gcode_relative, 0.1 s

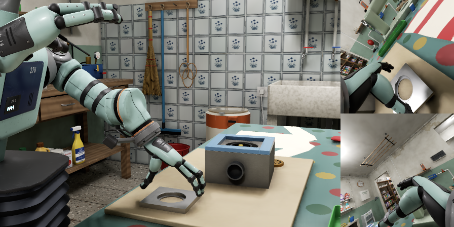R 423 -399 353, 47 88 -3, 81 -42 42, 81, tips 13 -10 103, 18 89 104, 3 90 105. L 501 -116 36, 3 10 -99, -96 29 0, 81, tips 13 23 96, 18 -104 94, 3 -105 96. Camera 581 -894 326, -10 98 -16, 100 10 -1

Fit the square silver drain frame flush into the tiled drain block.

T2 G91 G1 X0.0 Y0.0 Z-4.4
